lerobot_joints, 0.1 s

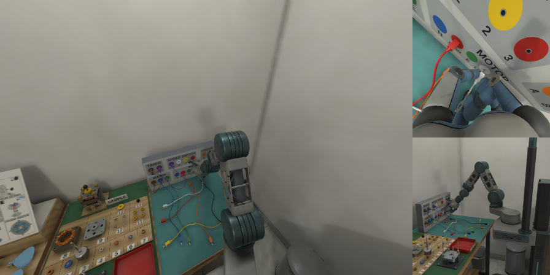R joints 30 -22 23 129 -9 -15 78, 686 -104 85, 70 5 -71, 7 -100 0, 6, tips 0 -18 158, -23 0 94, 0 8 157, 17 0 122. Torso joints 587. Base. Camera 22 126 762, 79 -35 -51, -41 -91 0
{"j1.pos": 30.5, "j2.pos": -21.8, "j3.pos": 22.7, "j4.pos": 128.8, "j5.pos": -9.4, "j6.pos": -15.3, "j7.pos": 78.5, "grip.pos": 4, "thumb_x.pos": 0.0, "thumb_y.pos": -17.6, "thumb_z.pos": 158.2, "index_x.pos": -22.8, "index_y.pos": 0.0, "index_z.pos": 93.8, "middle_x.pos": 0.0, "middle_y.pos": 7.9, "middle_z.pos": 156.6, "ring_x.pos": 17.2, "ring_y.pos": 0.0, "ring_z.pos": 122.1, "t1.pos": 587.4, "forward.pos": 0.0, "left.pos": 0.0, "turn_left.pos": 0.0}

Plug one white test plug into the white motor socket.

{"j1.pos": 30.4, "j2.pos": -21.8, "j3.pos": 22.8, "j4.pos": 128.7, "j5.pos": -9.4, "j6.pos": -15.4, "j7.pos": 78.5, "grip.pos": 0, "thumb_x.pos": 0.0, "thumb_y.pos": -7.3, "thumb_z.pos": 153.5, "index_x.pos": -23.7, "index_y.pos": 0.0, "index_z.pos": 98.5, "middle_x.pos": 0.0, "middle_y.pos": -6.1, "middle_z.pos": 148.0, "ring_x.pos": 24.2, "ring_y.pos": 0.0, "ring_z.pos": 108.2, "t1.pos": 587.4, "forward.pos": 0.2, "left.pos": 0.0, "turn_left.pos": 0.0}
